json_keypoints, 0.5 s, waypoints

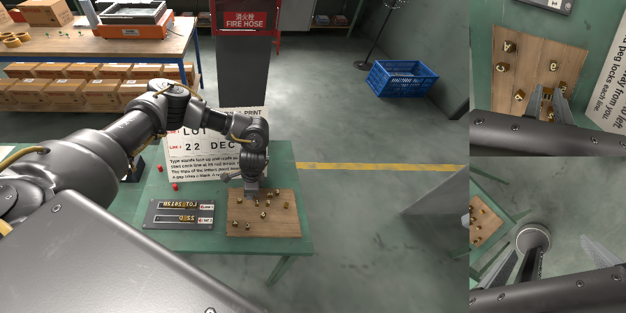R 441 -317 396, 0 0 -100, 0 -100 0, 110. L 484 171 74, 1 0 -100, 89 46 0, 19. Base. Head 28 50. Camera 118 37 744, 57 30 -77, 47 -88 0
{"right": {"points": [440.7, -316.8, 515.9, 440.6, -251.8, 396.0, 440.6, -381.8, 395.9]}, "left": {"points": [482.9, 170.8, 194.0, 500.9, 179.5, 74.1, 466.5, 161.5, 73.9]}, "base": [0.0, 0.0, 0.000], "head": [0.487, 0.871]}

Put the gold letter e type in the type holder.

{"right": {"points": [440.6, -317.5, 515.5, 440.6, -252.5, 395.5, 440.6, -382.5, 395.5]}, "left": {"points": [345.2, 320.9, 189.3, 358.6, 327.8, 69.4, 331.9, 314.4, 69.3]}, "head": [0.485, 0.871]}
